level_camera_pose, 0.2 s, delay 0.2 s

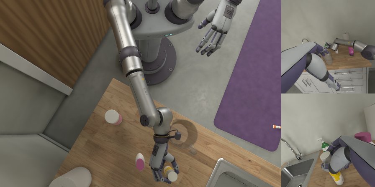R 129 916 -175, 56 44 -70, -72 -15 -67, 33, tips 18 26 137, 25 75 138, 5 74 137, -11 28 70. L 235 763 357, -40 88 -26, 12 33 94, 106, tips 17 12 136, 28 -115 137, 5 -116 138, -18 -116 134. Camera 1054, 0 98 18, 100 0 0
R532729206556544430428485433033t500500500i500500500m500500500r500500500 L559691339460588474512533594106t500500500i500500500m500500500r500500500

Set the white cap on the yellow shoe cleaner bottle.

R532729206556544430428485433034t500499500i500501500m500501500
